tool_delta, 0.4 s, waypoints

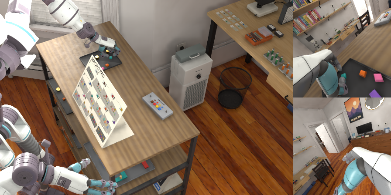R -138 1191 678, 60 58 55, 69 -4 -72, 119, tips 21 -14 152, 30 130 154, 6 130 155. L -188 1684 1819, 14 99 2, -98 14 -12, 13, tips 24 -34 133, 26 -81 135, 9 -54 93. Base. Camera 1702, 2 75 66, 100 -2 0

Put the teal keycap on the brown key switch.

R500500499t500500500 L500500511500500499493t500495500i500506500m500500500 B500500500
